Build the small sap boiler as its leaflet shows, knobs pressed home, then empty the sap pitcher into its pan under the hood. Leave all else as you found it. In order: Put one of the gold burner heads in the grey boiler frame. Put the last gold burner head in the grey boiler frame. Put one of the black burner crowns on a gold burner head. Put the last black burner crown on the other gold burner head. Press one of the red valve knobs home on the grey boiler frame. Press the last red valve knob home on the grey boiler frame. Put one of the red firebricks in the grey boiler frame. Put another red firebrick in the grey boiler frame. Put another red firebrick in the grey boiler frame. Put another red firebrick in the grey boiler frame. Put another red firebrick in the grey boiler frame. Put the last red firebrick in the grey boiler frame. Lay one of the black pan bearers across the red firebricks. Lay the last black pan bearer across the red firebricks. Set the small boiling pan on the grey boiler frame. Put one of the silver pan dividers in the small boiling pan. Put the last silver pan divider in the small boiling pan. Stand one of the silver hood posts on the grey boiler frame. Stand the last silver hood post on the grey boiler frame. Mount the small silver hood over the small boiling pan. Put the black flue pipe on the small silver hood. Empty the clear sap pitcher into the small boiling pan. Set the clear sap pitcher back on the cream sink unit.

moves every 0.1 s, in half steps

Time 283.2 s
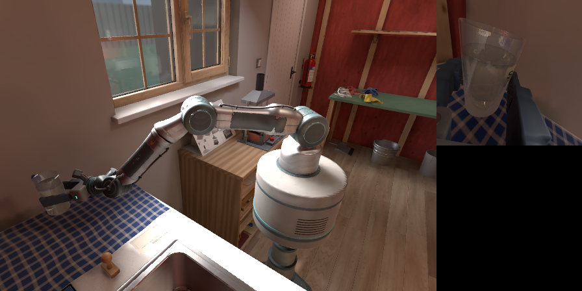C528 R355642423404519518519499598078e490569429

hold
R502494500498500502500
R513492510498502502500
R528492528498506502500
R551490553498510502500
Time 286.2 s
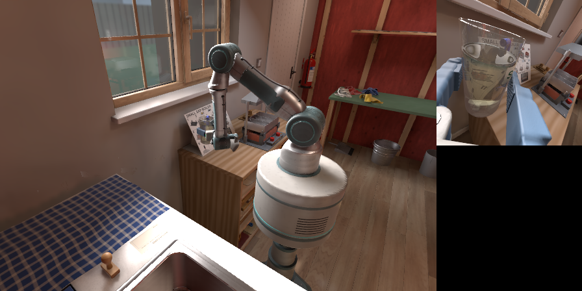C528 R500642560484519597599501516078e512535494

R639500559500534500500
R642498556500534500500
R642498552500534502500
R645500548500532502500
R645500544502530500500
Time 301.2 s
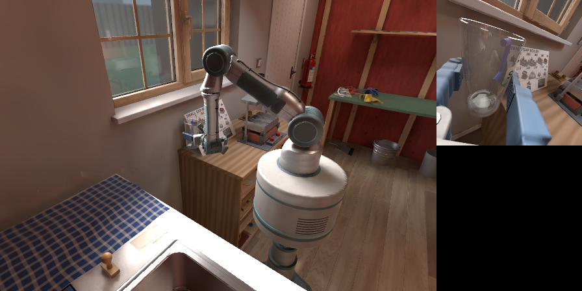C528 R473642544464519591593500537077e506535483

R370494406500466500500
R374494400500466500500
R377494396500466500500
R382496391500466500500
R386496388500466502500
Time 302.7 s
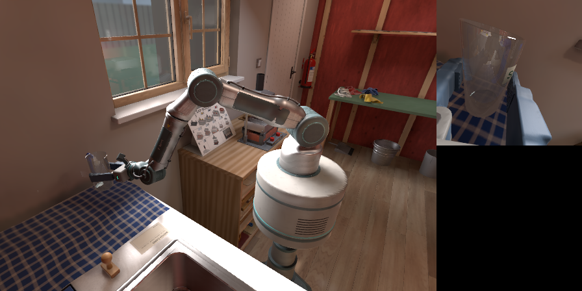C528 R383641454410518539540500592077e494549438

R401498380500474500500
R401498382498474500500
R406502390498476500500
R418508406500480500500
R443528432500484502500
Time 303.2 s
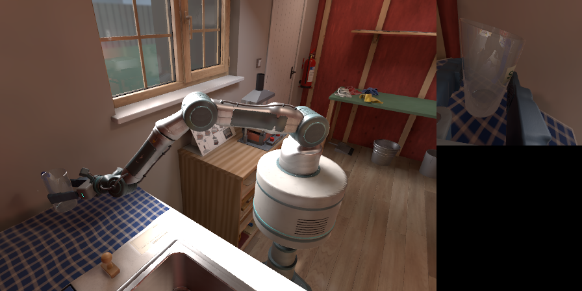C528 R358644426404519522522500597077e491566429

R467546459500490502500
R486558482
R497558494
R502546500
R504528503
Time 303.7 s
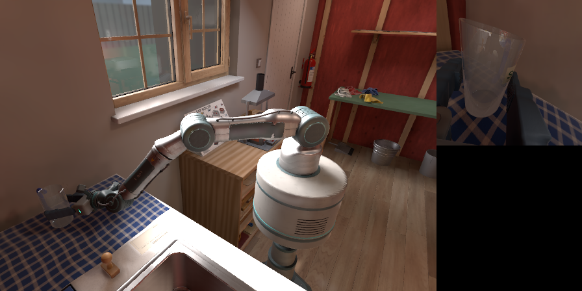C528 R355658422404518519519500598077e489584428

R504516503
R504510501
hold
hold
R504502501500498500514
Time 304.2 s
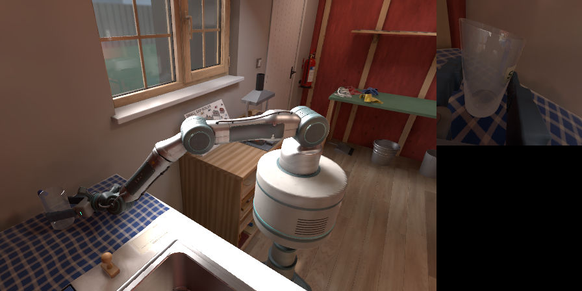C528 R355660422403518519519500598077e488586428

hold
hold
hold
hold
hold
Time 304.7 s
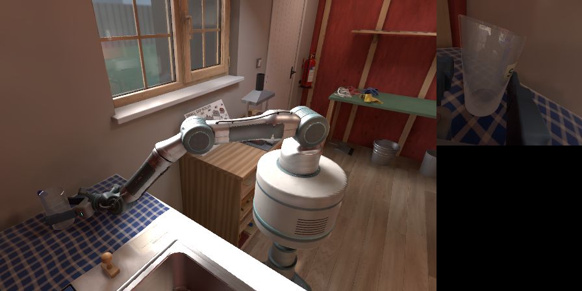C528 R355661422403518518518500598090e488587428

R504494503
R505494505
R518492504
R536488499
R554482491
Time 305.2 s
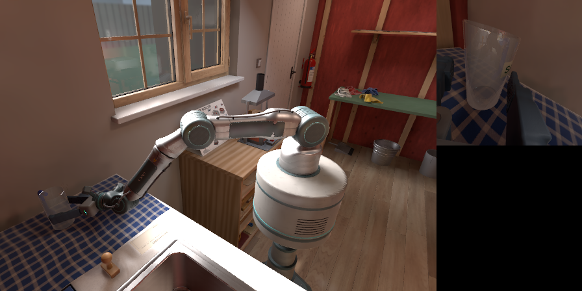C528 R360659423403518518518500598090e489582428

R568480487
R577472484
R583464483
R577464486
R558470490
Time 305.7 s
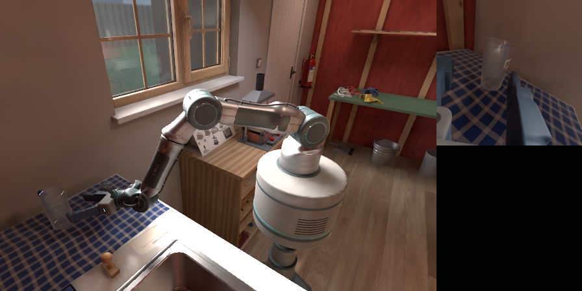C528 R380652418403518518518500598090e493562423

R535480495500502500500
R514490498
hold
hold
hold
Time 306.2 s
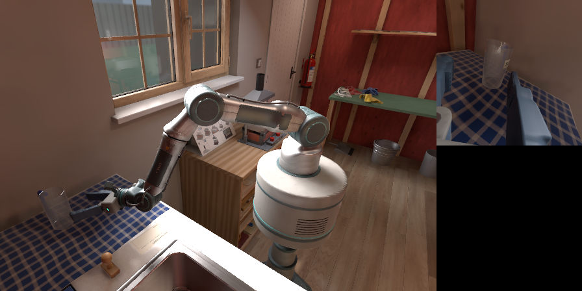C528 R383650418403518518519500598090e495558422

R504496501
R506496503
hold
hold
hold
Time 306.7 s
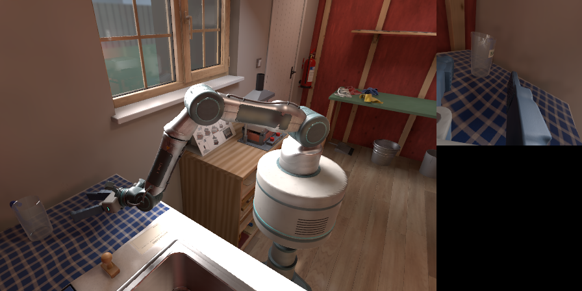C528 R383650418403518519519500598090e495558422

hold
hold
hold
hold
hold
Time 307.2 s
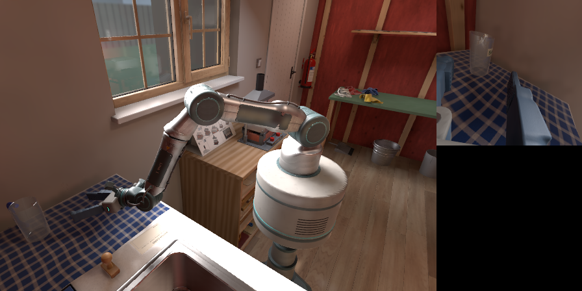C528 R383650418403518519519500598090e495558422

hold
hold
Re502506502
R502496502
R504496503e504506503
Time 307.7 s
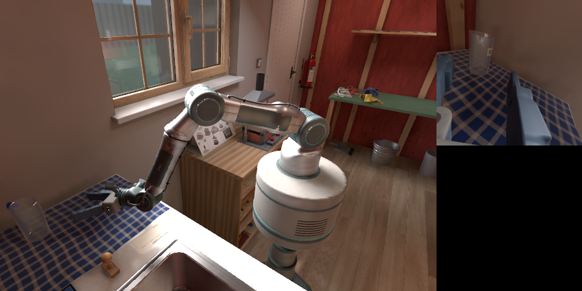C528 R383650418403518519519500598090e495558422

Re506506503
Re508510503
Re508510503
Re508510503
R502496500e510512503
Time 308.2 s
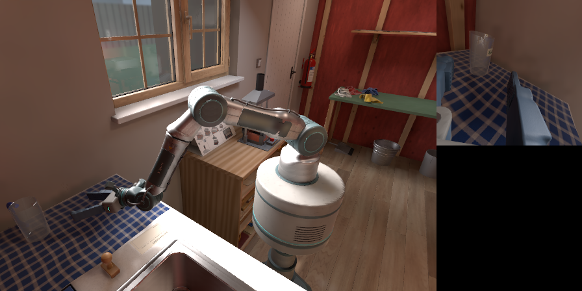C528 R383650418403518518519500598090e497559423

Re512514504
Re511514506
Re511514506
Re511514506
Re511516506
